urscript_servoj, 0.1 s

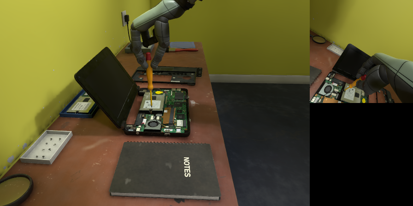R joints -61 0 99 13 -60 -22, 269 472 170, 3 6 -100, 17 98 7, 4, tips 20 44 148, 31 66 150, 8 69 150, -14 52 67. Torso joints 818. Camera -289 379 359, 86 13 -49, 13 -99 -4
servoj([-1.0703, -0.0018, 1.7259, 0.2344, -1.0486, -0.3805])
rq_move(246)
set_thumb([0.020, 0.044, 0.148])
set_index([0.031, 0.066, 0.150])
set_middle([0.008, 0.069, 0.150])
set_ring([-0.014, 0.052, 0.067])
set_torso([0.818])

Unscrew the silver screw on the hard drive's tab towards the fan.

servoj([-1.1515, -0.0244, 1.7491, 0.0110, -1.0078, -0.0494])
rq_move(255)
set_thumb([0.019, 0.060, 0.142])
set_index([0.029, 0.059, 0.147])
set_middle([0.008, 0.058, 0.145])
set_ring([-0.014, 0.051, 0.068])
